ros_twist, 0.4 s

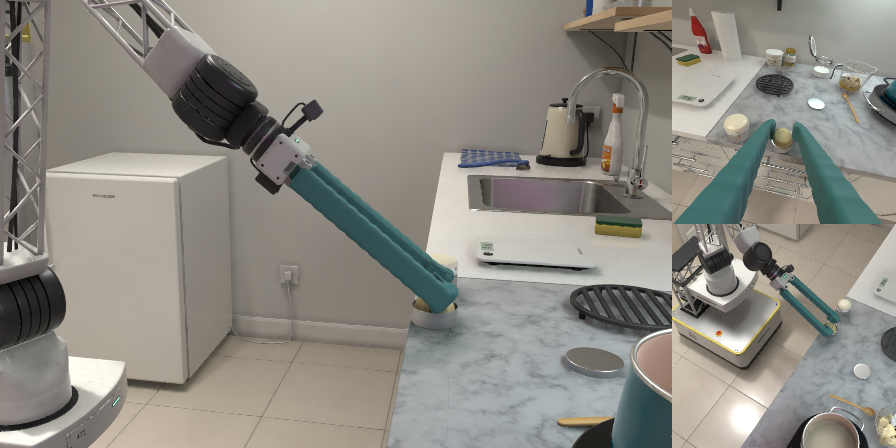R 894 -186 58, 77 8 -64, 10 -100 0, 45. Camera 913 -1104 374, -17 95 -24, 98 18 1

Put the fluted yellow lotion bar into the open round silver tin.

twist: {linear: {x: -0.001, y: -0.002, z: -0.003}, angular: {x: -0.01, y: -0.03, z: 0.00}}
gripper: {position: 0.060}
